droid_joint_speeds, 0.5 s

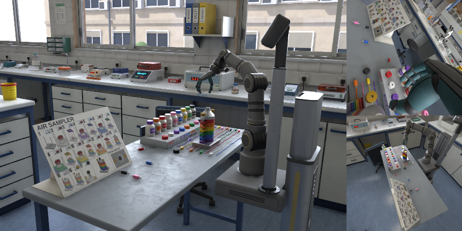R joints 38 -1 -1 78 36 92 -71, 389 -132 314, 0 0 -100, 80 60 0, 38, tips 12 14 104, 18 65 105, 3 65 105. Torso joints 436. Base. Camera -365 1462 606, 50 -83 -24, -86 -52 1

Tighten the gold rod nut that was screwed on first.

[-0.06, 0.36, 0.08, -0.05, -0.06, 0.40, -1.09, 0.52, 0.000, 0.000, 0.000, 0.000, 0.000, 0.000, 0.000, 0.000, 0.000, 0.000, 0.000, 0.000, 0.000]
